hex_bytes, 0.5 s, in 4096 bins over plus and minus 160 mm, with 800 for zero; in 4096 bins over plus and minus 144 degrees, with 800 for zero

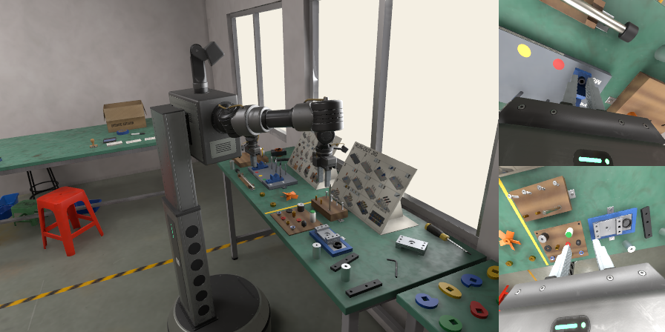R 266 593 1296, 0 100 0, 35 0 -94, 41. L -25 757 1973, 2 100 0, -51 1 86, 17. Base. Camera 810, -3 36 93, 100 7 0

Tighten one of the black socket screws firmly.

800800800800800800A0B7FE8018257FC7FE7FEFFF800800800
